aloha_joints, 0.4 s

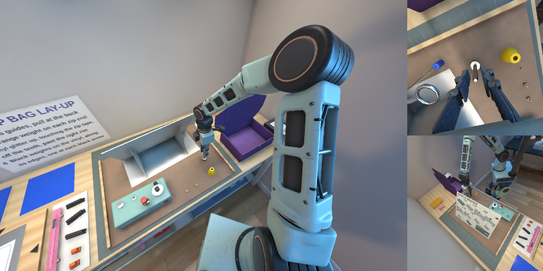R joints -10 39 34 110 -31 41 -68, 399 279 906, -1 0 -100, -75 -66 0, 26. Torso joints 392. Base. Camera -5 158 1525, 63 19 -75, 29 -96 0
[-0.177, 0.673, 0.592, 1.918, -0.549, 0.721, -1.193, 0.19, 0.392, 0.000, 0.000, 0.000]

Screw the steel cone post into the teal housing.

[-0.182, 0.680, 0.585, 1.921, -0.558, 0.710, -1.186, 0.00, 0.392, 0.000, 0.000, 0.000]
